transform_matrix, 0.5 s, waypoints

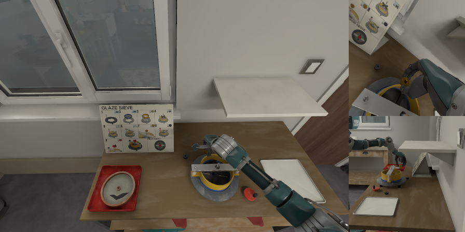R 536 -191 159, 1 -1 -100, 100 -1 1, 23, tips 15 26 124, 24 63 125, 6 65 125, -10 42 56, -22 41 51. Base. Camera 135 -8 820, 70 -3 -71, -4 -100 0
matrix: 0.014 1.000 0.005 0.536 1.000 -0.014 -0.012 -0.191 -0.012 0.006 -1.000 0.159; gripper: 0.023; thumb: 0.015 0.026 0.124; index: 0.024 0.063 0.125; middle: 0.006 0.065 0.125; ring: -0.010 0.042 0.056; little: -0.022 0.041 0.051
base: 0.000 0.000 0.000

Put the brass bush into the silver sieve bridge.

matrix: 0.022 1.000 -0.004 0.465 1.000 -0.022 -0.004 -0.230 -0.004 -0.004 -1.000 0.203; gripper: 0.007; thumb: 0.017 0.041 0.120; index: 0.023 0.055 0.123; middle: 0.005 0.058 0.123; little: -0.021 0.041 0.051
